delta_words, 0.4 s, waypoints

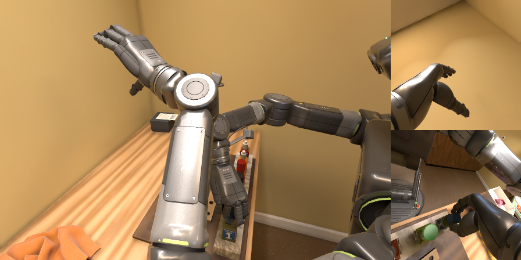R 83 436 333, 0 100 -1, 34 -1 -94, 22, tips 16 28 124, 24 64 125, 7 66 125, -10 40 62, -21 39 56. L -161 87 449, -74 34 58, 27 94 -21, 96, tips 15 12 123, 21 -106 124, 4 -106 125, -13 -107 122, -28 -104 102. Camera 574, -1 49 87, 100 2 0

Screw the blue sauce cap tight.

R right 0 cw 35 close 15t501512497i499493498m500494498r500500496l500500497 L right 0
